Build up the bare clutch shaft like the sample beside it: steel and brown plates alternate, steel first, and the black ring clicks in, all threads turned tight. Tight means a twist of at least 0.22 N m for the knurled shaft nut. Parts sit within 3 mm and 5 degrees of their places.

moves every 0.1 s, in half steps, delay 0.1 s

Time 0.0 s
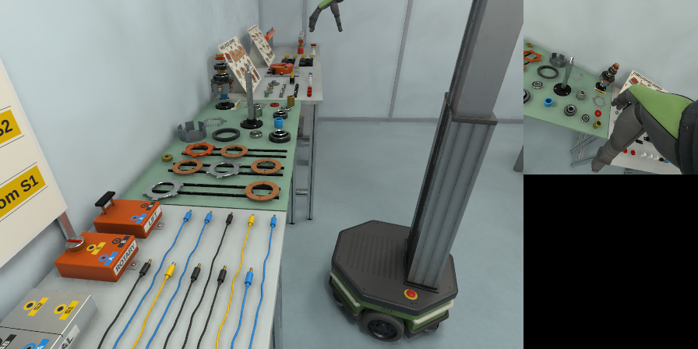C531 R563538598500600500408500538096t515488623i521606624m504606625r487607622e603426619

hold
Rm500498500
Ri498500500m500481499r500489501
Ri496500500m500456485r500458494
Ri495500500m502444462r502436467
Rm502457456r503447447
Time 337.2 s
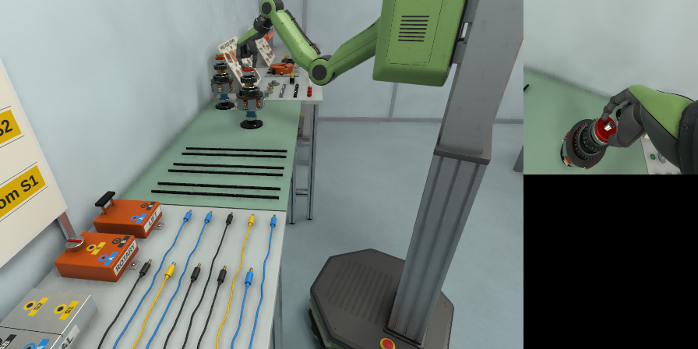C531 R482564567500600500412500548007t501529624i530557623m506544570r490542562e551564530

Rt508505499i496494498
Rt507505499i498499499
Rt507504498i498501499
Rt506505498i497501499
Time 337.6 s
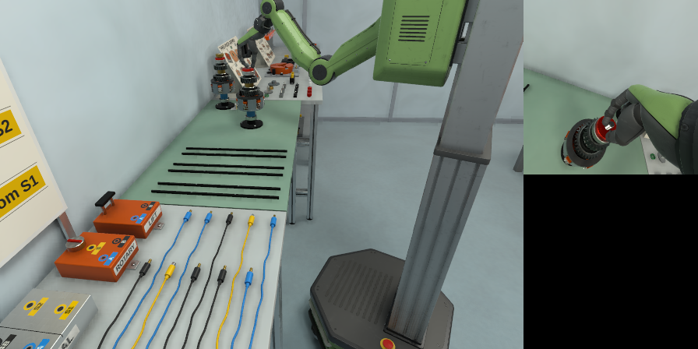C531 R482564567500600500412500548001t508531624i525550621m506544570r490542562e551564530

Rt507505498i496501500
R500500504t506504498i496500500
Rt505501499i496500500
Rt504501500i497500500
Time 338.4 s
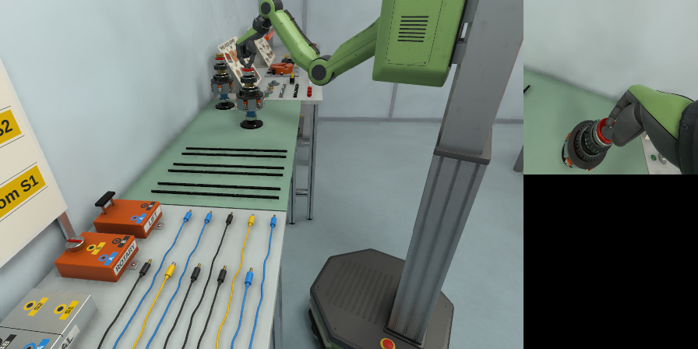C531 R481564566500600500412500548000t519536622i518552621m506544570r490542562e550564530

Rt493494500i504505500
Rt488500500i511499500
R496500496t485505500i514495500
Rt489507500i511494500
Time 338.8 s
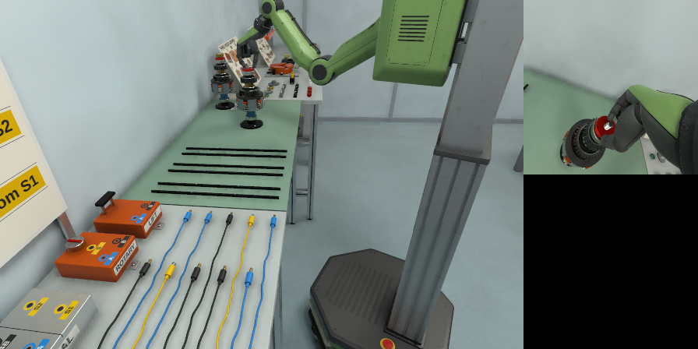C531 R482564567500600500412500548018t512522624i520564623m506544570r490542562e551564530

R500500500t496508500i504493499
Rt504510500i497491498
Rt507511499i494489497
Rt508506500i495492498
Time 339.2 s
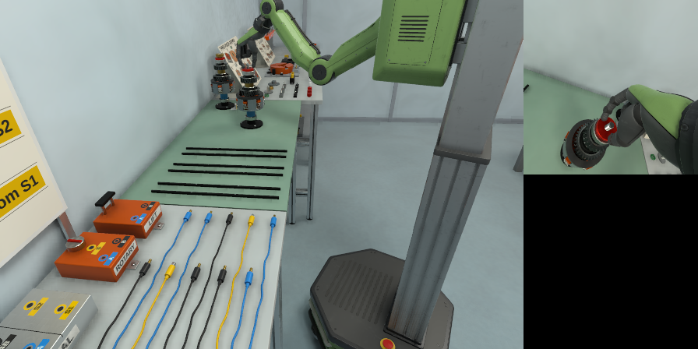C531 R482564567500600500412500548007t502529624i530557623m506544570r490542562e550564530

Ri497497499
Rt506505499i497500500
Rt506504498i497501499
Rt506505497i496501499
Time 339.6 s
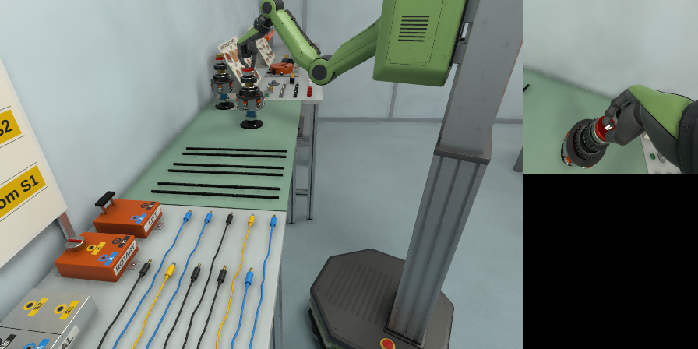C531 R482564567500600500412500548001t508531625i525549621m506544570r490542562e551564530

Rt507505497i496501499
R500500504t506504498i496501500
R502500506t505501499i497501500
hold
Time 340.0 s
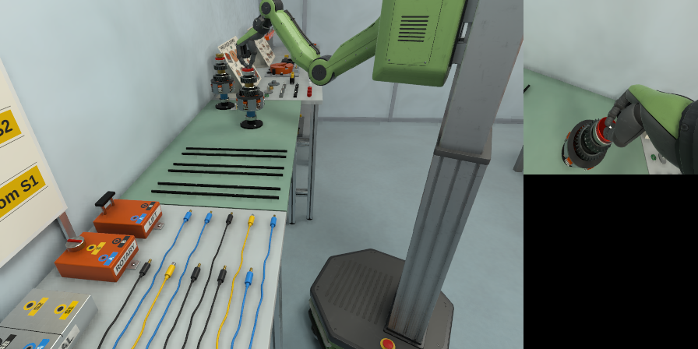C531 R482564566500600500412500548000t516536622i520551620m506544570r490542562e550564530

Rt500489502i497510503
Rt499486502i497513503
Rt499486502i497513503
Rt496492501i502506501
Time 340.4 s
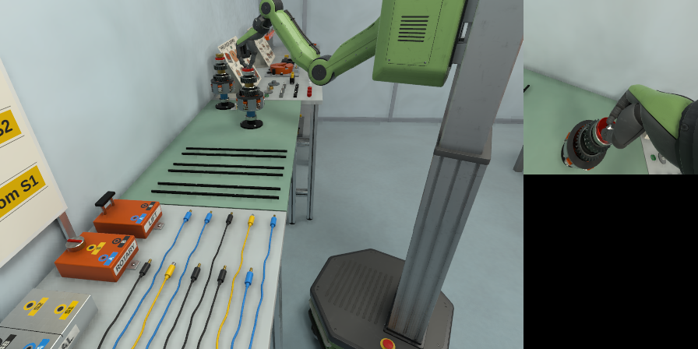C531 R482564567500600500412500548008t518528623i516559623m506544570r490542562e550564530

Rt490498501i508501500
R498500496t485504500i513496500
Rt486507500i513494500
Rt493508499i507493499
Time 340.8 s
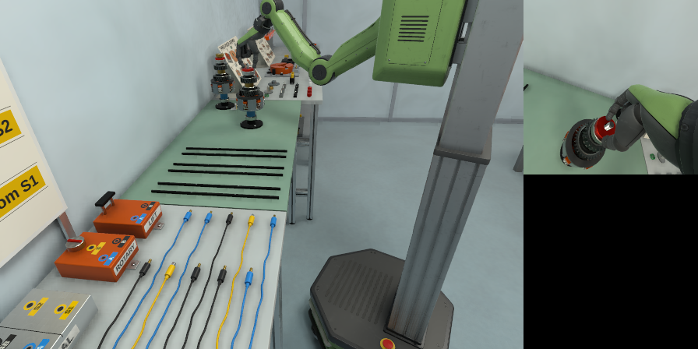C531 R482564567500600500412500548018t511521624i521564624m506544570r490542562e551564530

Rt501509499i499491498
Rt507511499i495490497
Rt509507500i494491498
Ri496495499
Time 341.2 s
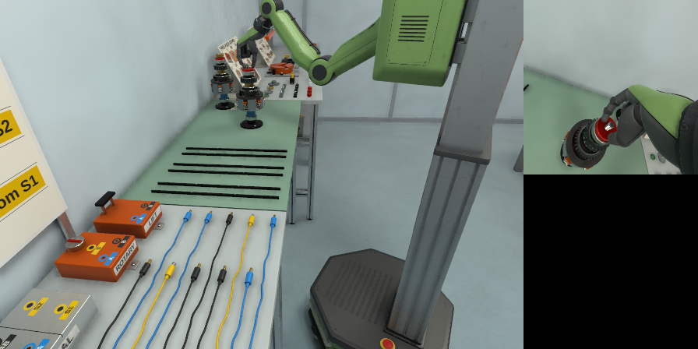C531 R482564567500600500412500548003t503531623i528553622m506544570r490542562e551564530

Rt507505499i498499499
Rt505505498i497500499
Rt506505498i497501499
Rt507505498i496501500
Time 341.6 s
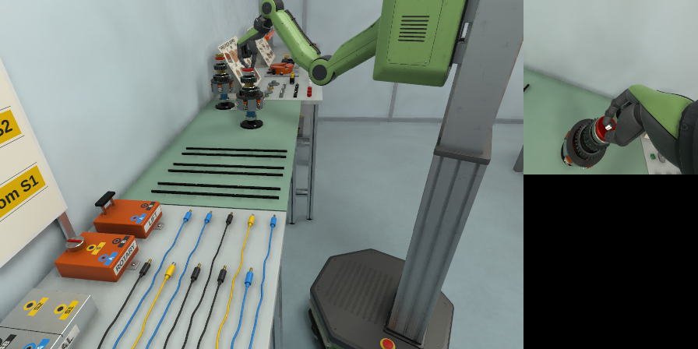C531 R482564567500600500412500548002t509531624i524550621m506544570r490542562e551564530

Rt507506498i496500500
Rt506506498i496500500
R500500506t505506498
Rt500492501i496509502
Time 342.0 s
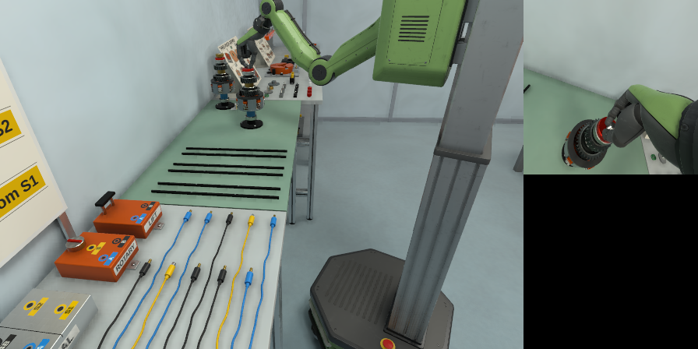C531 R482564566500600500412500548001t516532623i520552621m506544570r490542562e550564530

Rt499488502i497511503
Rt499487501i497513502
R504500504t498492500i500507500
R500500500t493497500i506503500
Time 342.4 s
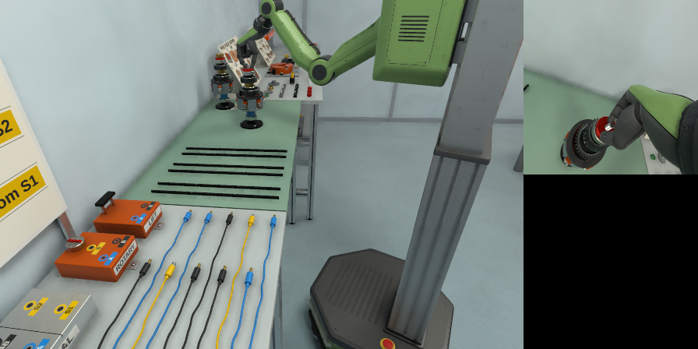C531 R482564567500600500412500548011t517527624i516560624m506544570r490542562e551564530

R498500498t487502500i512498500
R498500498t485505500i514494500
Rt490507500i510493500
Rt498508500i502492499
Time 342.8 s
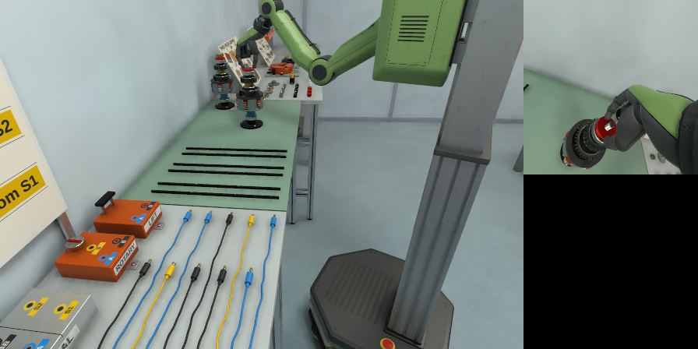C531 R482564567500600500412500548015t505524624i527563624m506544570r490542562e551564530

Rt505510500i496490498
Rt507511499i493490497
Rt507506500i495494498
Rt507505499
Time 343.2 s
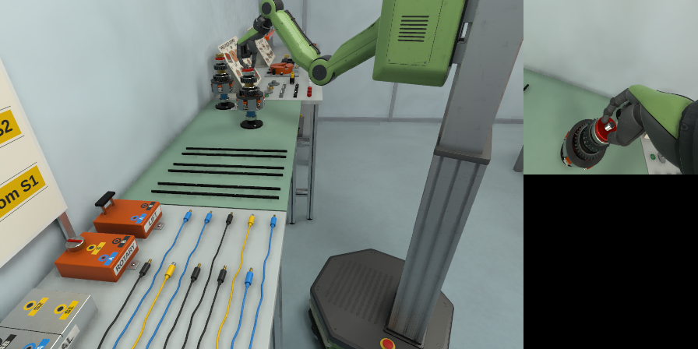C531 R482564567500600500412500548002t504531624i527551622m506544570r490542562e551564530

Rt507505499i498500500
Rt506505498i497500499
Rt507505498i496501499
Rt507505498i496500499
